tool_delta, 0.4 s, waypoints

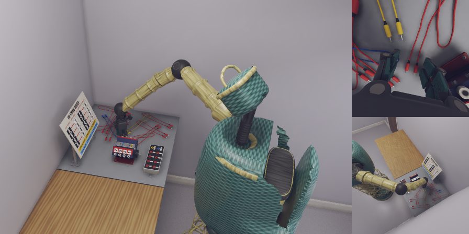R -247 1491 1529, 0 100 -1, 43 0 -90, 60. Base. Camera 1534, 5 65 76, 100 -8 0

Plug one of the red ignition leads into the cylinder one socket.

R511493504501513499464 B500500500
